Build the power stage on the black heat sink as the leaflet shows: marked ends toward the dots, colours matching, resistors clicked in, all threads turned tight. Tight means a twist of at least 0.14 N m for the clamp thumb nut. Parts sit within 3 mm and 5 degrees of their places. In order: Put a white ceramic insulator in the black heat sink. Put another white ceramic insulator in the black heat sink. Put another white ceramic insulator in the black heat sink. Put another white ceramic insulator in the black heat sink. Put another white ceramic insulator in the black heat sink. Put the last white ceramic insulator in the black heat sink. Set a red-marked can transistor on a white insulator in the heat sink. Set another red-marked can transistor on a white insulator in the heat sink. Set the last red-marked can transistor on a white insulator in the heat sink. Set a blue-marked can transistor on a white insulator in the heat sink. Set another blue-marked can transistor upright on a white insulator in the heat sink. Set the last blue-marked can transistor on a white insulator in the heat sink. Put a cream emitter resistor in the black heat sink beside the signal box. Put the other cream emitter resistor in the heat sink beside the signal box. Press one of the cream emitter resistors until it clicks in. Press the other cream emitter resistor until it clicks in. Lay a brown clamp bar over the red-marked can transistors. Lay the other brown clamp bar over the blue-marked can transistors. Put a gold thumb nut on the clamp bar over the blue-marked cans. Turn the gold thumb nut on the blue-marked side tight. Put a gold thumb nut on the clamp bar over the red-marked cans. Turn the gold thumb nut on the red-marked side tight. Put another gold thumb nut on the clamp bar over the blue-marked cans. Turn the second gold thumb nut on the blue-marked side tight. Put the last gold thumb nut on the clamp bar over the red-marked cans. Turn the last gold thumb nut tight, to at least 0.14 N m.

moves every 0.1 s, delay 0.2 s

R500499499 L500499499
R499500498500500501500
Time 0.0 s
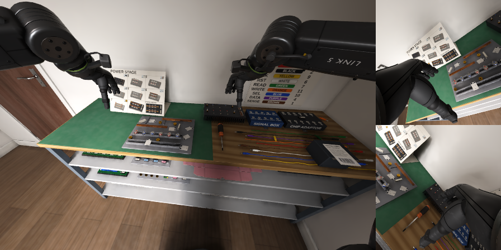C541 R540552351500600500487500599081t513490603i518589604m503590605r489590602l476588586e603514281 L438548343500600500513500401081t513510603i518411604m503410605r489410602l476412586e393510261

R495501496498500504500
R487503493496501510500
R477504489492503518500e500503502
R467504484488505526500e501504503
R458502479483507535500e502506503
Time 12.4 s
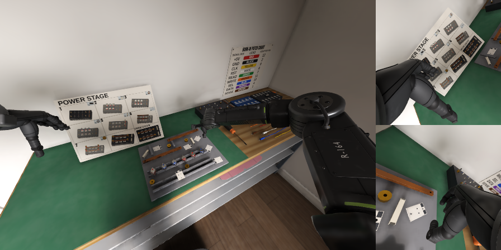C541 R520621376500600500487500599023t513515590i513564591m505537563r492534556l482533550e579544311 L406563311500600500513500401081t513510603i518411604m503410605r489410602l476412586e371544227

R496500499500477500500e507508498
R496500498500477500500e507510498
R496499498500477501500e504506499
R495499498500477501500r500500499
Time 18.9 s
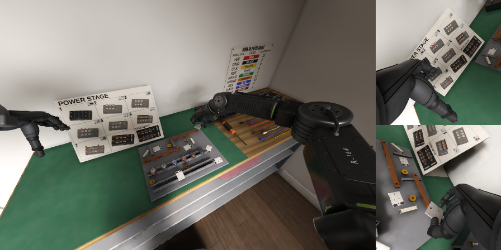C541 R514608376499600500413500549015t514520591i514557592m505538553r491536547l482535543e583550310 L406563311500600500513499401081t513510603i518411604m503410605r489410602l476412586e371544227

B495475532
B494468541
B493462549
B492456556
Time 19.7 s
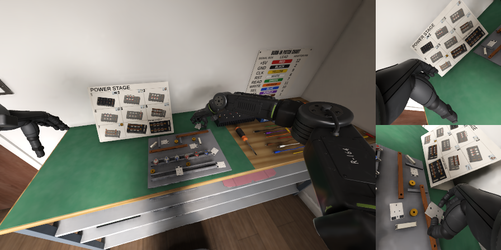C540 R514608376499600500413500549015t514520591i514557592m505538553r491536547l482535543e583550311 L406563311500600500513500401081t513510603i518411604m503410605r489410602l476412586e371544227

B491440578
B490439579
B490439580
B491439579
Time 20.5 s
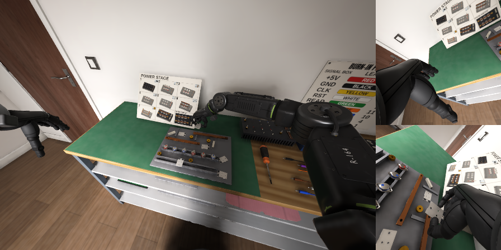C540 R514608376499600500413499549015t514520591i514557592m505538553r491536547l482535543e582550311 L406563311500600500513500401081t513510603i518411604m503410605r489410602l476412586e370544227

B493457556
B493463548
B494469541
R499499499 B495476532
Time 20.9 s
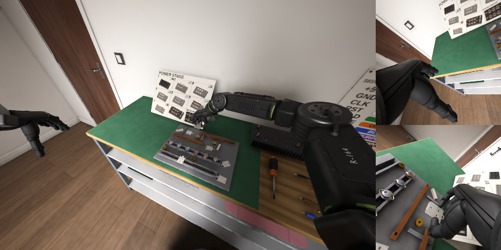C541 R514608376499600500413499549015t514520591i514557592m505538553r491536547l482535543e582550311 L406563311500600500513500401081t513510603i518411604m503410605r489410602l476412586e370544227

B497483523
B498490513
hold
Rt499505498i502492496
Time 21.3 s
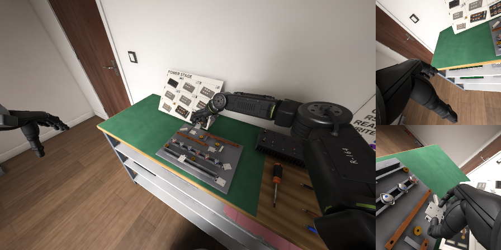C541 R514608376499600500413499549015t514520591i514557592m505538553r491536547l482535543e582550311 L406563311500600500513500401081t513510603i518411604m503410605r489410602l476412586e370544227

hold
hold
hold
hold
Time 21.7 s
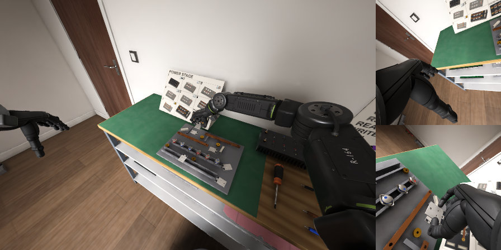C541 R514608376499600500413500549015t513520591i515557592m505538553r491536547l482535543e583550310 L406563311500600500513500401081t513510603i518411604m503410605r489410602l476412586e371544227

hold
hold
R511499496
R524499493
R540499488
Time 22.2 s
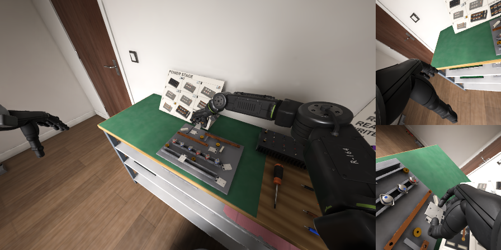C541 R514608376499600500413499549015t513520591i515557592m505538553r491536547l482535543e583550310 L406563311500600500513500401081t513510603i518411604m503410605r489410602l476412586e371544227

R551500485
R560500483e541500473
R564500482
R565500481499501500500
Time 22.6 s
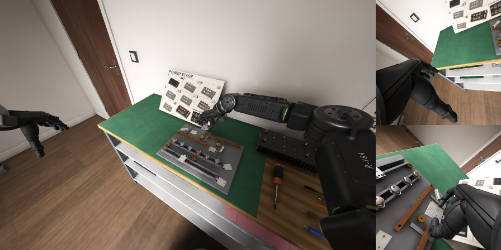C541 R527608372499600500413499549015t513520591i515557592m505538553r491536547l482535543e595550303 L406563311500600500513500401081t513510603i518411604m503410605r489410602l476412586e371544227

R566500481
R566500481
R567501481
R566501481e525502467
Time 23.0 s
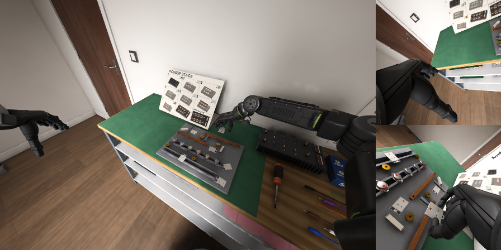C541 R549607366499600500413499549015t513520591i515557592m505538553r491536547l482535543e608551292 L406563311500600500513500401081t513510603i518411604m503410605r489410602l476412586e371544227

R566500481
R566500481500501500500t501506497i500493497
R566500481
R566500481
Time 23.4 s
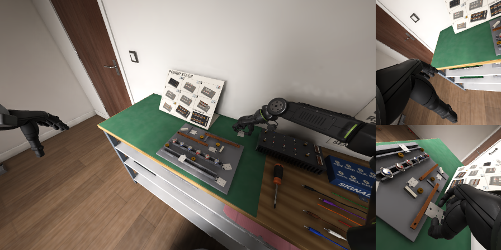C541 R571608360499600500413499549015t513520591i515557592m505538553r491536547l482535543e617553280 L406563311500600500513500401081t513510603i518411604m503410605r489410602l476412586e370544227

R566500482
R565500481
R565500482
R562505482
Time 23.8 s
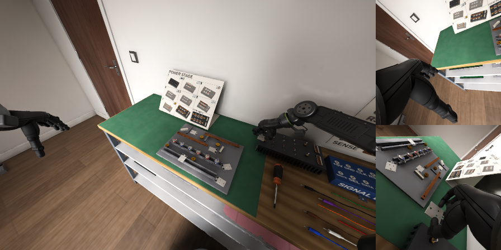C541 R594608354499600500414499550015t514520591i514557591m505538553r491536547l482535543e622554271 L406563311500600500513500401081t513510603i518411604m503410605r489410602l476412586e370544227

R556509484
R539514488
R522516493500501499500
R510515496
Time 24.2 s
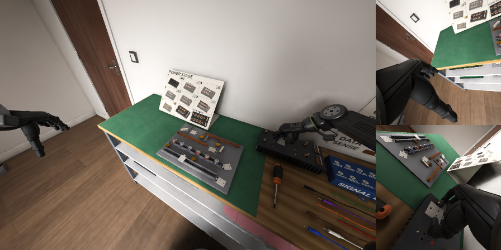C540 R614611349498600500414499550015t514520591i514557591m505538553r491536547l482535543e623555268 L406563311500600500513500401081t513510603i518411604m503410605r489410602l476412586e370544227

R504511498
hold
R500502499
hold
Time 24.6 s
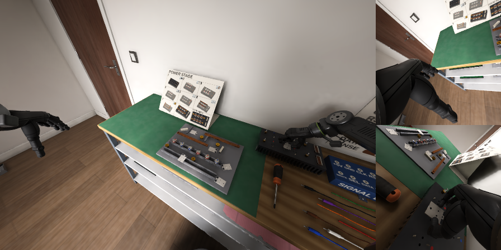C541 R618615348499600500414499551015t514520591i514557591m505538553r491536547l482535543e623556268 L406563311500600500513500401081t513510603i518411604m503410605r489410602l476412586e370544227

hold
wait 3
R498499499
hold
hold
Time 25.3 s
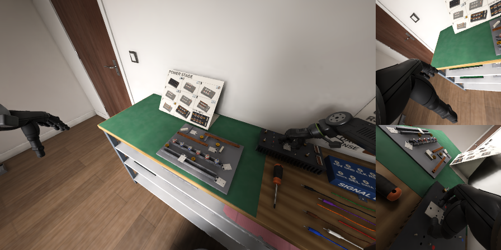C541 R618616348499600500414499551015t514520591i514557591m505538553r491536547l482535543e623556268 L406563311500600500513500401081t513510603i518411604m503410605r489410602l476412586e370544227

hold
R500503500500499500500
R500506502
R500509503500499499500
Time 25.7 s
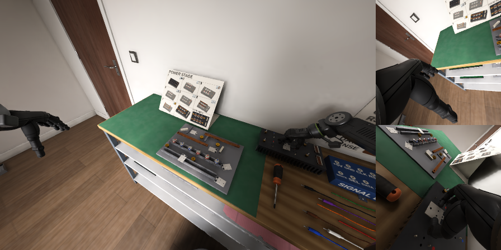C541 R618616348499600500414499551015t514520591i514557591m505538553r491536547l482535543e623556269 L406563311500600500513500401081t513510603i518411604m503410605r489410602l476412586e370544227

R500508504500499499500
R501506502
hold
hold
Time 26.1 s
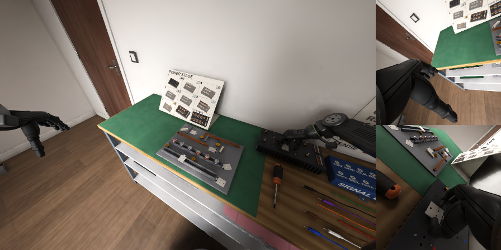C541 R618619349500600500413500550015t514520591i514557591m505538553r491536547l482535543e622557271 L406563311500600500513500401081t513510603i518411604m503410605r489410602l476412586e370544227

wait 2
R499501500
R499503500e499498504
R499504500
R500504499
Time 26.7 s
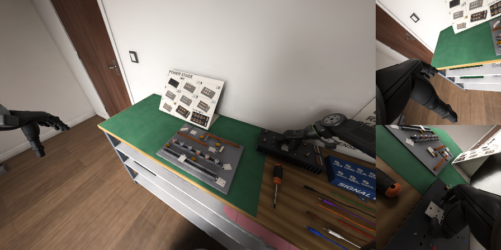C541 R618620349500600500413500549015t514520591i514557591m505538553r491536547l482535543e621557272 L406563311500600500513500401081t513510603i518411604m503410605r489410602l476412586e370544227

R500504499
R500504499
hold
hold
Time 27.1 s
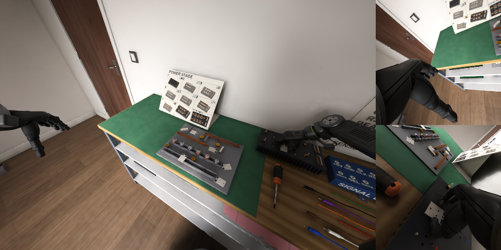C541 R618622349500600500413500549015t514520591i514557592m505538553r491536547l482535543e621557272 L406563311500600500513500401081t513510603i518411604m503410605r489410602l476412586e370544227

hold
Rt500503499i501496499
Rt500499500i500499500
Ri500501500
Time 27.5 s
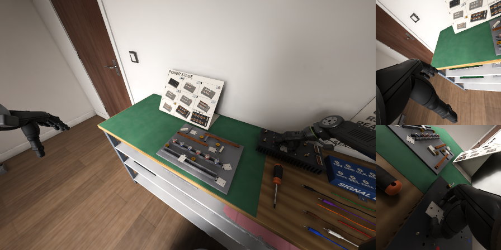C540 R618622349500600500413500549015t514520591i514557591m505538553r491536547l482535543e621557272 L406563311500600500513500401081t513510603i518411604m503410605r489410602l476412586e370544227

Rt500498500i500502500
Rt500497500i500503500
Rt499496500i499504500
Rt499491500i498511500m500499503r500499503l500499503
Rt498490500i498513500m500499506
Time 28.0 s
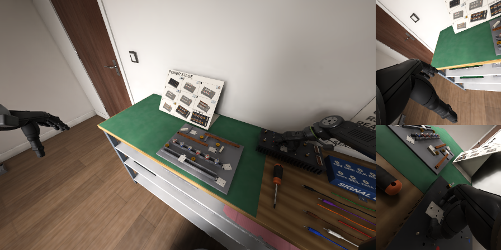C541 R618622349500600500413500549019t514517591i514559591m505538553r491536547l482535543e621557272 L406563311500600500513500401081t513510603i518411604m503410605r489410602l476412586e370544227

Rt497491499i498513500m500499506r500498506l501498505
Rt499494499m500500505r500500504l500500503
Ri499505500m500500504r500500502
Rt501503500i500496500r500500503l501499503
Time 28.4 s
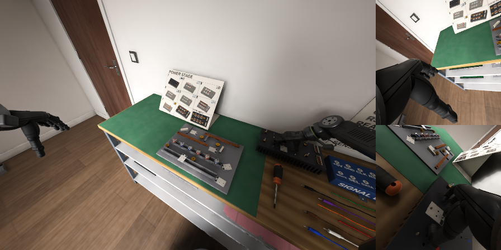C540 R618622350500600500413500549035t511507591i512573591m505536559r491534552l482533547e621557272 L406563311500600500513500401081t513510603i518411604m503410605r489410602l476412586e370544227

R500498499t501509499i501490499m500501500r500499501l501499501
R500494499t502513498i502485498m500500497r500500498l501500498
R499486499t502512498i502488497r500500498l501500498
R499477499t500496500i499504501m500500502r500500502l500500501
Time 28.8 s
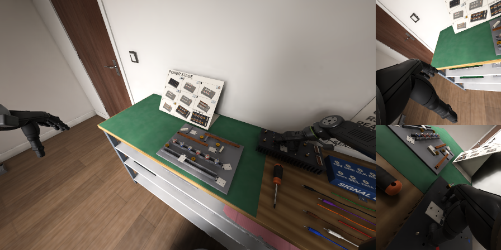C541 R618621349500600500413500549024t512514590i513565590m505537560r491534553l482533548e621557272 L406563311500600500513500401081t513510603i518411604m503410605r489410602l476412586e370544227

R492470496500498500500t500492501r500500502l500499502
R480467493500495500500m500500503
R464472488500491500500r500500501l500500501
R450481485500488500500
